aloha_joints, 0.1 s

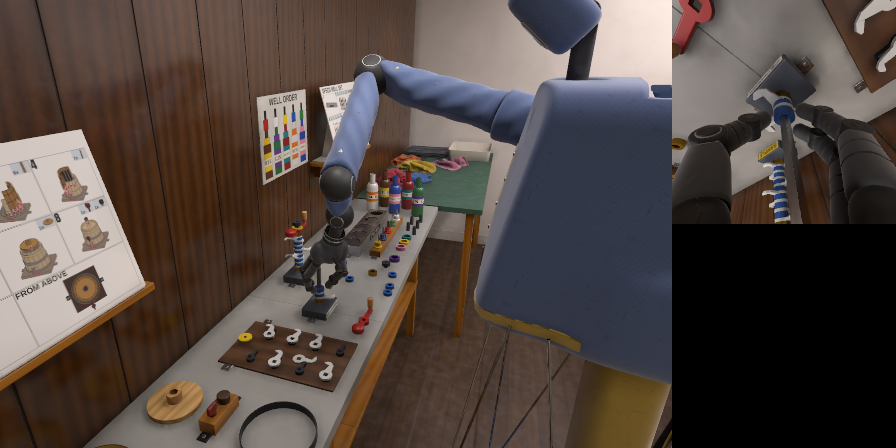R joints 106 8 -124 120 -67 -17 149, 643 12 96, 33 -11 -94, 62 77 13, 30, tips 0 -28 176, 15 24 178, -15 23 178. Torso joints 741. Base. Camera 10 971 736, 48 -80 -36, -86 -51 -1
[1.856, 0.132, -2.167, 2.094, -1.175, -0.304, 2.602, 0.19, 0.000, -0.028, 0.176, 0.015, 0.024, 0.178, -0.015, 0.023, 0.178, 0.741, 0.000, 0.000, 0.000]

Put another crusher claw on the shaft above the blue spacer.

[1.864, 0.127, -2.157, 2.101, -1.183, -0.294, 2.615, 0.22, 0.000, -0.029, 0.177, 0.015, 0.027, 0.178, -0.015, 0.027, 0.178, 0.741, 0.000, 0.000, 0.000]
